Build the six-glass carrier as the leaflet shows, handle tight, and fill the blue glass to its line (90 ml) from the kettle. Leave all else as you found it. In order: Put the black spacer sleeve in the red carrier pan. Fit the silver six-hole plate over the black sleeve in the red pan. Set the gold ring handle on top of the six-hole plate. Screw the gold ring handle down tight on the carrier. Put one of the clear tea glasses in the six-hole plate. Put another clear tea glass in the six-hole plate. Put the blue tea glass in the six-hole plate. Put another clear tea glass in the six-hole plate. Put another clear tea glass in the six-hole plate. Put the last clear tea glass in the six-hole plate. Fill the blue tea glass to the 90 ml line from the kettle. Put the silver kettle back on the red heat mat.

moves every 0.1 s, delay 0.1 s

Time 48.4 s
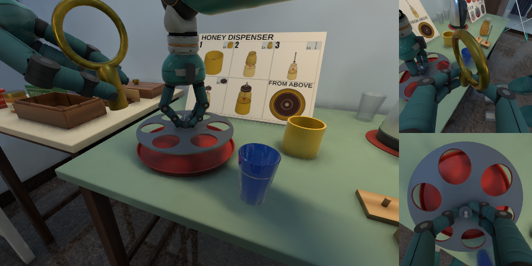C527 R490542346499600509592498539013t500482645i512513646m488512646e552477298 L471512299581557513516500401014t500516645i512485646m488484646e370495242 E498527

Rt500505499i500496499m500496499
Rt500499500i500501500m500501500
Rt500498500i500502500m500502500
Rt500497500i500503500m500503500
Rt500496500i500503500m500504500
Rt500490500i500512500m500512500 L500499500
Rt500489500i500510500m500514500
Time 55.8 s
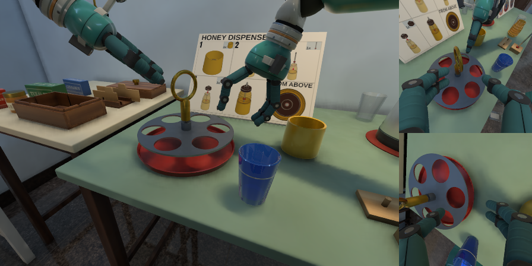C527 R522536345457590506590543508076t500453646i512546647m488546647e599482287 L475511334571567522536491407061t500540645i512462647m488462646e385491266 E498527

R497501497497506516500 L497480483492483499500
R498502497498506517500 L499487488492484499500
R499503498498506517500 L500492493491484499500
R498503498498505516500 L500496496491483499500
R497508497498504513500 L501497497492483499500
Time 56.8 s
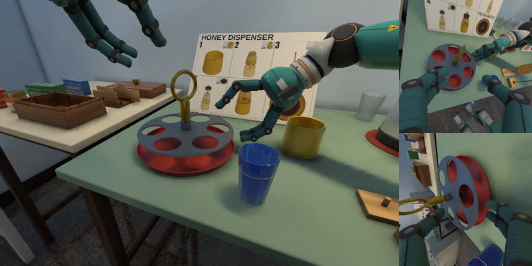C527 R518540343424564510564577492076t500453646i512546647m488546647e606497277 L474502326554574541581469451061t500540645i512462647m488461646e382482265 E498527

L502498498492483500500
L502499498492483500500
L502499499492483500500
L502499499492483500500
L502499499492483499500
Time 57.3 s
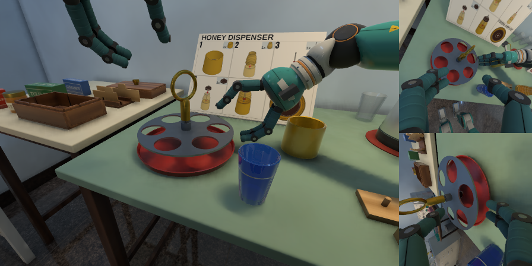C527 R519540343424564510564577492076t500453646i512546647m488546647e606497277 L474501325541579545591462484061t500540645i512462647m488461646e386480271 E498527

L503499499492483499500
L503500500492483500500
L503500500492484500500
L503500500492484499500
L502500500492483500500
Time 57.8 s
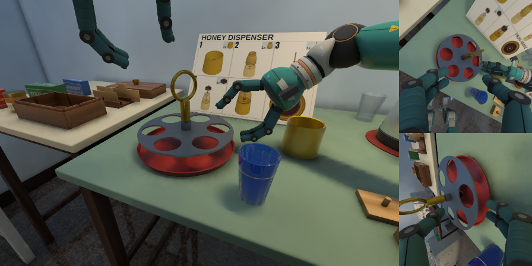C527 R519540343424564510564577492076t500453646i512546647m488546647e606497277 L475501325527586544590461520061t500540645i512462647m488461646e394478277 E498527

L502500501492483500500
L503500501492483500500
L503500501492483500500
L503500501493483499500
L502500501493483499500e511488507
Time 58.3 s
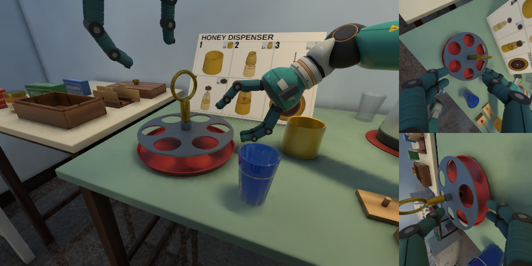C527 R519540343424564510564577492076t500453646i512546647m488546647e606497277 L477501325514592537576466556061t500540645i512462647m488461646e403475283 E498527

L502500502492483500500e509482507
L503500502492483500500e509480506
L503501502492484499500
L503500503492484499500e509488504
L503501503492483500500e510484504
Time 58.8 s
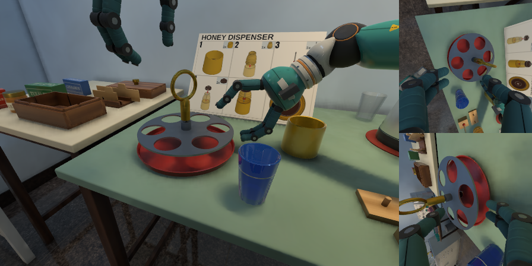C527 R519540343424564510564577492076t500453646i512546647m488546647e606497277 L478502326506596526553475581061t500540645i512462647m488461646e409467286 E498527

L504501506493483500500
L506503509493483499500
L509506514492483499500
L511506520492483500500
L513508523492483500500
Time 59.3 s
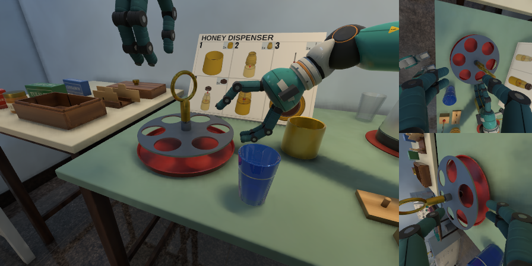C527 R519540343424564510564577492076t500453646i512546647m488546647e606497277 L480503330501599514527487595061t500540645i512462647m488461646e416465289 E498527

L513508524493484499500
L511507523494486499500
L509506519496488500500
L505503511498493500500
hold
